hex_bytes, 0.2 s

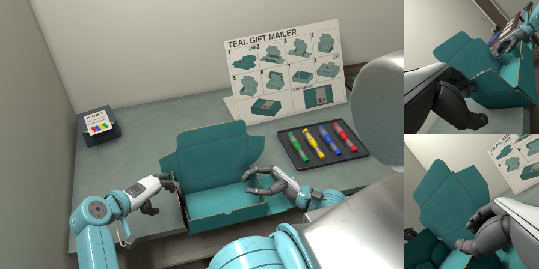R 73 756 623, -99 7 -15, -16 -18 97, 26, tips 22 28 124, 21 69 125, 6 70 125. L -154 718 556, 25 90 37, -56 44 -70, 48, tips 15 -15 124, 21 -78 125, 4 -78 125. Base. Camera 1666, -5 67 74, 100 7 0

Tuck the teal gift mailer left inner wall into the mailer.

800800800800800800B5180080080080080080080080080083B72784F8AD8269A87F6800800800800800800800800800800800800
